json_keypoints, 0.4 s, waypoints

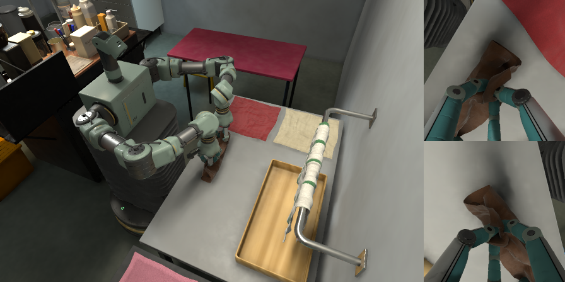R 494 -81 844, 0 0 -100, -55 84 0, 10, tips 0 0 147, 10 10 148, -21 12 143. L 480 97 843, 0 0 -100, 34 94 0, 13, tips 0 -2 146, 10 -10 148, -23 -14 144. Base. Camera 839 -732 1769, -31 61 -73, 91 41 -4
{"right": {"points": [493.5, -81.0, 963.7, 501.7, -93.4, 843.7, 485.4, -68.3, 843.7], "thumb": [0.0, -0.2, 146.6], "index": [10.1, 10.0, 148.2], "middle": [-21.3, 12.2, 143.3]}, "left": {"points": [480.2, 96.8, 962.5, 485.8, 112.1, 842.5, 474.6, 81.3, 842.6], "thumb": [0.0, -1.5, 145.7], "index": [10.4, -10.2, 147.6], "middle": [-23.2, -13.9, 143.6]}, "base": [0.0, 0.0, 0.000]}

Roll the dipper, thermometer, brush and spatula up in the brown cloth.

{"right": {"points": [476.5, -81.5, 957.9, 486.3, -96.5, 837.9, 466.6, -66.2, 837.9], "thumb": [0.0, 12.0, 139.6], "index": [-8.9, -4.7, 136.2], "middle": [-21.2, 12.0, 143.3]}, "left": {"points": [463.1, 95.9, 954.3, 469.1, 112.5, 834.3, 457.0, 79.1, 834.4], "thumb": [0.0, -11.9, 138.6], "index": [-7.8, 4.1, 135.9], "middle": [-22.9, -13.7, 143.5]}}
